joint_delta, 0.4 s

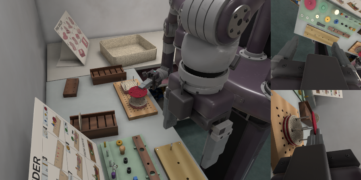R joints 114 80 60 37 -132 -90 -88, 161 -375 96, 95 31 -4, 4 1 100, 4. L joints 1 9 17 99 0 54 -1, 429 198 419, 0 0 -100, 0 -100 0, 94. Torso joints 865. Base. Camera 651 378 718, -42 -70 -58, -86 51 1

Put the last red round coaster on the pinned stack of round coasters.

R498502501497501514500496 B500500500
